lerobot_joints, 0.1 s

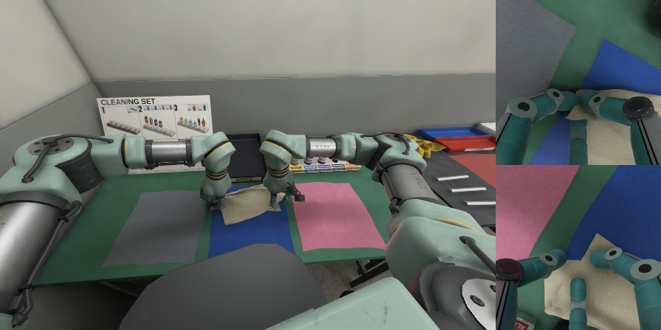R joints 79 47 -83 125 -144 127 137, 402 -232 19, 0 -14 -99, 25 96 -14, 28, tips 0 -22 147, 19 11 146, -19 11 146. L joints 93 6 -101 96 -125 105 13, 457 -18 15, 6 13 -99, 72 -69 -5, 3, tips 0 9 143, 7 -4 143, -9 -5 143. Torso joints 267. Base. Head -17 43. Camera 105 -26 507, 70 -22 -69, -30 -96 0
{"right_j1.pos": 78.8, "right_j2.pos": 46.6, "right_j3.pos": -83.0, "right_j4.pos": 124.9, "right_j5.pos": -144.1, "right_j6.pos": 126.7, "right_j7.pos": 137.2, "right_grip.pos": 20, "right_thumb_x.pos": 0.0, "right_thumb_y.pos": -22.5, "right_thumb_z.pos": 147.0, "right_index_x.pos": 19.0, "right_index_y.pos": 11.2, "right_index_z.pos": 146.4, "right_middle_x.pos": -19.0, "right_middle_y.pos": 10.7, "right_middle_z.pos": 146.3, "left_j1.pos": 92.7, "left_j2.pos": 6.1, "left_j3.pos": -100.9, "left_j4.pos": 96.0, "left_j5.pos": -125.1, "left_j6.pos": 104.7, "left_j7.pos": 12.9, "left_grip.pos": 2, "left_thumb_x.pos": 0.0, "left_thumb_y.pos": 9.1, "left_thumb_z.pos": 143.3, "left_index_x.pos": 7.3, "left_index_y.pos": -4.3, "left_index_z.pos": 142.8, "left_middle_x.pos": -8.9, "left_middle_y.pos": -5.0, "left_middle_z.pos": 142.7, "t1.pos": 266.6, "forward.pos": 0.0, "left.pos": 0.0, "turn_left.pos": 0.0, "pan.pos": -17.2, "tilt.pos": 43.0}

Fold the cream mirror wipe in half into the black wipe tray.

{"right_j1.pos": 79.4, "right_j2.pos": 46.6, "right_j3.pos": -82.9, "right_j4.pos": 125.0, "right_j5.pos": -143.7, "right_j6.pos": 127.1, "right_j7.pos": 137.0, "right_grip.pos": 20, "right_thumb_x.pos": 0.0, "right_thumb_y.pos": -22.2, "right_thumb_z.pos": 146.1, "right_index_x.pos": 19.3, "right_index_y.pos": 11.5, "right_index_z.pos": 146.6, "right_middle_x.pos": -19.4, "right_middle_y.pos": 10.8, "right_middle_z.pos": 146.4, "left_j1.pos": 92.5, "left_j2.pos": 5.7, "left_j3.pos": -100.9, "left_j4.pos": 95.4, "left_j5.pos": -124.7, "left_j6.pos": 105.0, "left_j7.pos": 13.0, "left_grip.pos": 9, "left_thumb_x.pos": 0.0, "left_thumb_y.pos": -9.7, "left_thumb_z.pos": 131.2, "left_index_x.pos": -15.8, "left_index_y.pos": 9.2, "left_index_z.pos": 123.8, "left_middle_x.pos": 14.4, "left_middle_y.pos": 8.2, "left_middle_z.pos": 124.2, "t1.pos": 266.6, "forward.pos": 0.0, "left.pos": -0.1, "turn_left.pos": 0.0, "pan.pos": -17.3, "tilt.pos": 43.0}
